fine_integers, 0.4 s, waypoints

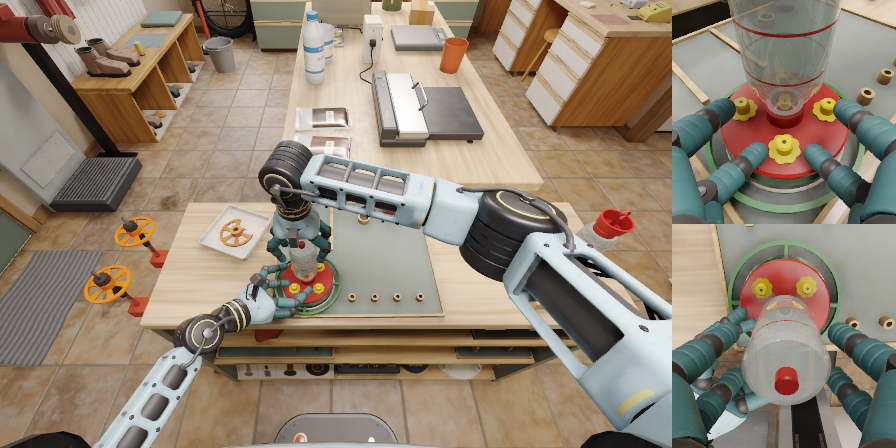R 448 71 172, 0 0 -100, -2 -100 0, 60, tips 19 -38 131, 19 38 131, -19 38 131, -19 -38 131. L 418 100 72, 64 -62 -45, -70 -72 -1, 66, tips 19 42 131, 19 -41 131, -19 -20 131, -19 23 130. Base. Head 0 53. Camera 125 1 686, 61 0 -80, 0 -100 0
44805,7140,17174,31395,-329,72,5969,1896,-3801,13131,1857,3788,13086,-1857,3838,13097,-1857,-3810,13069,41794,10016,7197,22055,-9073,13701,6635,1857,4154,13129,1857,-4101,13124,-1857,-2006,13128,-1857,2292,12997,0,0,0,-9,9197

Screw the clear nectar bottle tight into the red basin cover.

44897,7110,17135,27160,15744,92,6015,1894,-3797,13134,1857,3814,13086,-1857,3814,13096,-1857,-3868,13069,41714,9872,6588,22070,-9083,13525,6678,1857,4171,13130,1857,-4133,13123,-1857,-1808,13237,-1857,2355,13021,-13,-7,0,-6,9196
